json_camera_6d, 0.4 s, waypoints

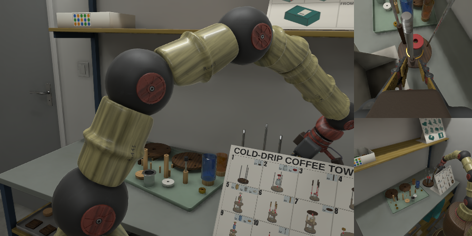R 346 191 922, -38 72 59, 70 -20 69, 32. Base. Camera 1397, 2 -96 -28
{"arm": {"position": [0.346, 0.191, 0.922], "rotation": [-0.611, -0.669, 0.423, 0.697, -0.201, 0.688], "gripper": 0.032}, "base": [0.000, 0.000, 0.000]}

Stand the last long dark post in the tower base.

{"arm": {"position": [0.383, 0.105, 0.861], "rotation": [-0.615, -0.669, 0.417, 0.691, -0.203, 0.694], "gripper": 0.035}, "base": [0.000, 0.000, 0.000]}
